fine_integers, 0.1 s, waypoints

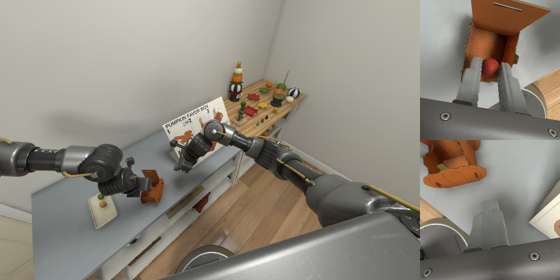R 518 53 143, 13 57 -81, 97 -24 0, 0. L 464 193 127, 35 -8 -93, -23 -97 0, 20. Base. Camera 128 -19 718, 67 -16 -73, -23 -97 0
51757,5325,14303,-20996,-16487,-6769,0,46374,19283,12748,30300,-3512,5662,2047,0,0,0

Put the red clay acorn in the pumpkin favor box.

51744,5353,14309,-20997,-16489,-6770,16,47918,18792,7855,29455,-3490,8064,1073,1,2,-12
